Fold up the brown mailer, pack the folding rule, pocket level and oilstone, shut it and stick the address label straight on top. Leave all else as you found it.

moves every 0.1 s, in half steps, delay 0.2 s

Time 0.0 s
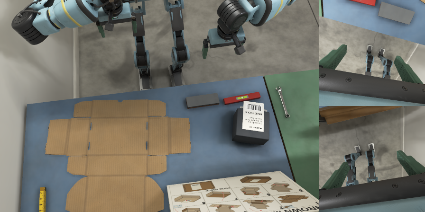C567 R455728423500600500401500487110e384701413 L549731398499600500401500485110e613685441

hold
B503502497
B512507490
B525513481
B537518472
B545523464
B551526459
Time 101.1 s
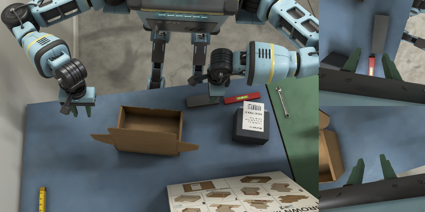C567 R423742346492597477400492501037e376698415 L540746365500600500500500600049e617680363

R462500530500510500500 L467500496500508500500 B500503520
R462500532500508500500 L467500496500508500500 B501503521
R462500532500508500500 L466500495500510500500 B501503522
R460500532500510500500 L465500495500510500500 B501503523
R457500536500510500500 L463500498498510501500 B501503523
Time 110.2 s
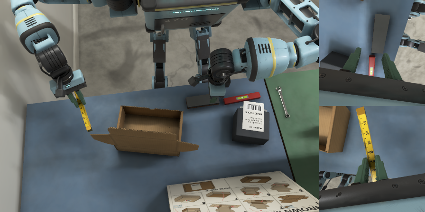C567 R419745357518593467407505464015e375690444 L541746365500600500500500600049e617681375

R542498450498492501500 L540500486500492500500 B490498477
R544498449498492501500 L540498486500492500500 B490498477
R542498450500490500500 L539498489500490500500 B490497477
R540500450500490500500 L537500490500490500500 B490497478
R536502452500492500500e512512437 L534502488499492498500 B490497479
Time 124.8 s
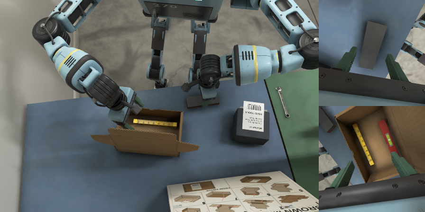C567 R470739341535593492464506407086e402700404 L535764371500600500485500599067e610690375

R425442511509548501500
R434444505506540500494
R450444496501522497500
R468444481496504493488
R488448466490484489500
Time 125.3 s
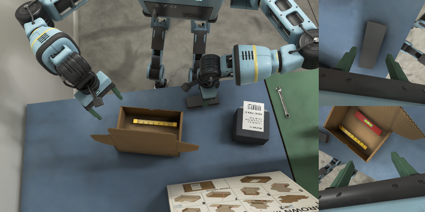C567 R449722345528595484426511433082e391692413 L535764371500600500485500599067e610690375

R504448456487466486490e522484478
R513450451484456484500
R517448450482454483490
R519450449482454483500
R517448450480454484491
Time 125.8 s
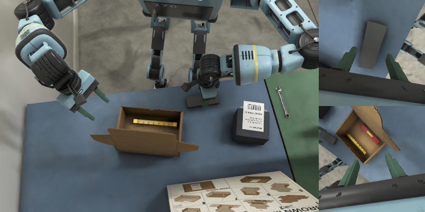C567 R446709337540590482438512423060e394688410 L535764371500600500485500599067e610690375

R514454455482458483500
R514458459485462486500
R511466469486470490500
R506484485492484494500
hold
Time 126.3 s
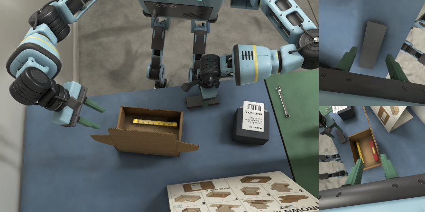C567 R451694323561578490480503402041e411682398 L535764371500600500485500599067e610690375

R497500499
hold
hold
L502520499
L504538499500502500500
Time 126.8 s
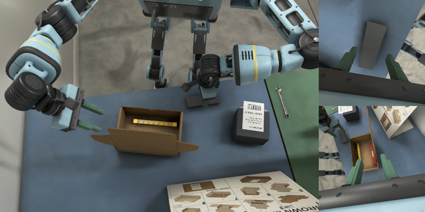C567 R451692321564576492488500401041e416680396 L535764371500600500485500599067e610690375

L506546498
L506542498500502500500
L504526499
hold
L498500501
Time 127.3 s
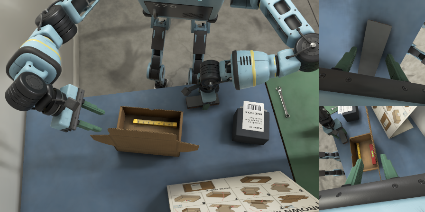C567 R451692321564577492487500401041e416680396 L536773371500600500486500599067e610695375

L498500501500500500470
hold
hold
hold
hold
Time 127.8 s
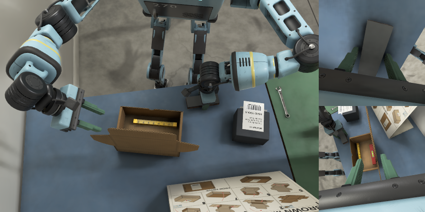C567 R451692321564577492487500401041e416680396 L536774371500600500487500599053e610696375

hold
hold
L500500500500500500490
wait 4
L503452501
L503406503500502500500
L505396503498508501500e512440511
L504414499500510500500
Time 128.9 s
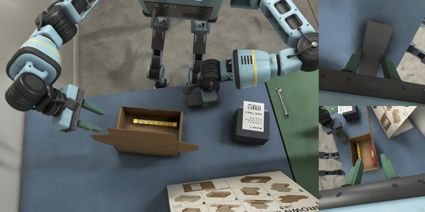C567 R451692321564577492487500401041e416680396 L536770371500600500486500599045e611694375

L491434486500512500500
L478454472500512500500
L460470457500512500500
L445484443500512500500
L432494430499510498500e423500473
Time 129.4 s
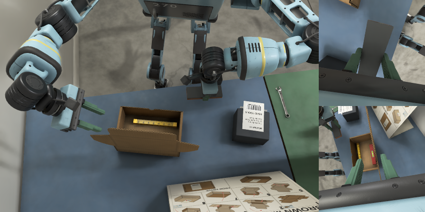C567 R452692321564577492487500401041e416680396 L535749368500600500496500600045e611683376

L423500423498508501500e413504475
L417502418498508501500e411506480
L417502418498508501500e404510484
L417502418498508501500e395514489
L423502423498508501500e398514497
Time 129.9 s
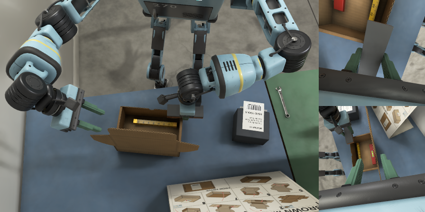C567 R451692321564577492487500401041e416680396 L514747347500600501506499600045e590683370

L454500450
L486500484
L501498497
hold
L494500500
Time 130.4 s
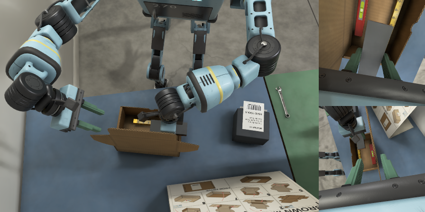C567 R451692321564577492487500401041e416680396 L501748334500600500510500599045e570686368

L465510503
L441522505500502500500
L442540505
L461554503
L482568502e472534503
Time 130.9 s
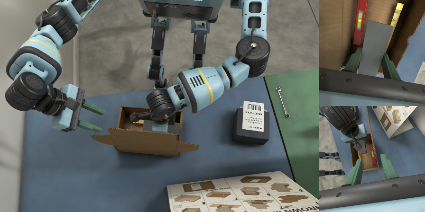C567 R452692321564577492487500401041e416680396 L494750334500600500511500599045e563688369

L494574500e489536504
L499568498e492536503
L500556500e492530503
L500530500
L500510500500500500510
